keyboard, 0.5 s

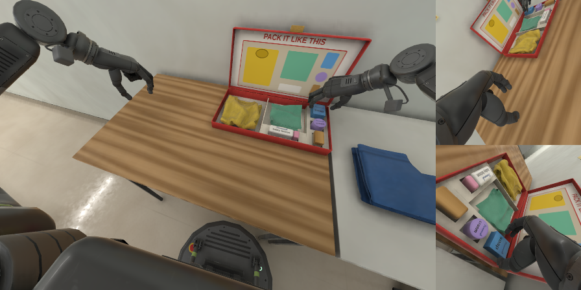R 385 390 433, 11 95 30, -94 1 34, 57, tips 15 11 124, 24 82 125, 6 83 125, -10 41 61, -22 40 56. L -273 294 414, 0 100 0, -85 0 -52, 53, tips 15 -13 125, 23 -81 126, 6 -81 125, -10 -40 66, -21 -39 60. Base. Camera 458, -3 83 56, 100 4 0

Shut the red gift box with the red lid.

R> d13 r62 s47 x6 thumb 0 7 0 index 0 -2 0 middle 0 -3 0 ring 0 -1 3 little 0 -1 3
